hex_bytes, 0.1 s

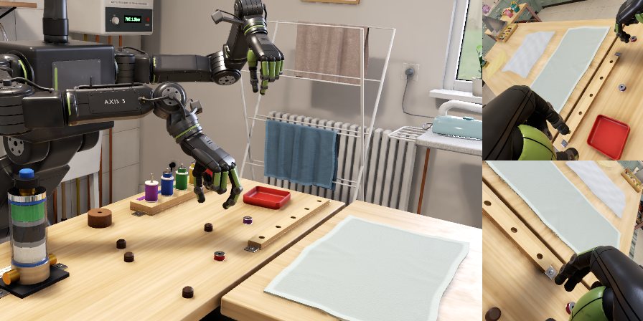R -31 382 1084, 0 100 0, 95 0 -32, 42, tips 15 18 124, 24 75 125, 6 75 125, -10 40 66, -22 39 59. L 58 194 1418, 0 100 0, -50 0 87, 8, tips 15 -30 125, 16 -64 126, 6 -43 74, -10 -40 66, -21 -39 59. Base. Camera 476, 2 26 96, 100 -6 0

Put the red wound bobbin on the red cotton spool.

73F87287080D803816905800800800800800800800800800800800800800800800800800800800800800E95800800800800800800800800800800800800800800800800800800
